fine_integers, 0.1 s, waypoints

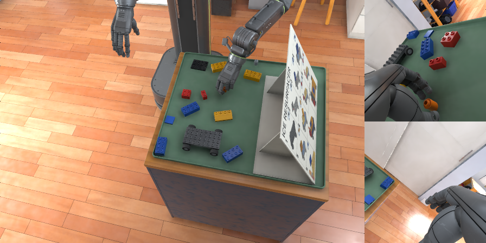R 563 39 272, 0 0 -100, 100 0 0, 81, tips 13 -10 103, 18 89 104, 3 90 105, -11 90 102, -24 88 86. L 485 333 25, 3 -2 -100, -94 35 -3, 28, tips 13 -19 104, 20 -60 105, 5 -59 105, -9 -35 52, -18 -33 47. Base. Camera 1188 477 958, -47 -23 -85, -30 95 -10
56317,3869,27247,22208,22213,-43,8060,1252,-1035,10329,1776,8898,10428,330,8961,10528,-1056,8989,10218,-2367,8784,8576,48485,33307,2528,-17813,25681,-472,2761,1280,-1944,10398,2037,-5984,10543,479,-5945,10501,-876,-3458,5168,-1805,-3262,4676,0,0,0

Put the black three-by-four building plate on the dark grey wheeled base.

56311,3871,27266,22203,22215,-25,8060,1252,-1034,10329,1776,8898,10428,330,8961,10528,-1056,8989,10218,-2367,8784,8577,48547,33296,2829,-17818,25685,-475,2804,1238,-1916,10400,2035,-6008,10541,476,-5962,10498,-879,-3436,5439,-1763,-3323,4869,-1,1,0
